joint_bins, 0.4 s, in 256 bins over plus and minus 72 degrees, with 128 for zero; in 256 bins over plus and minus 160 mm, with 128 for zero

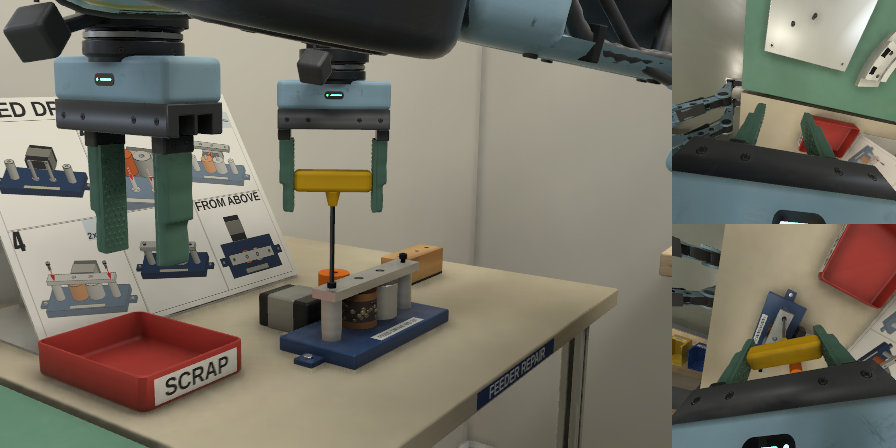R joints 124 -3 -92 74 101 -90 -47, 480 89 166, 0 1 -100, 83 56 1, 79. L joints 133 72 -98 111 -81 97 -55, 439 390 181, 1 0 -100, 100 -6 1, 50. Torso joints 433. Base. Camera 55 748 289, 53 -83 -19, -84 -54 0

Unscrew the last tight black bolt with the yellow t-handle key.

125 128 131 128 124 125 47 161 128 128 128 128 128 128 128 117 128 128 128 128
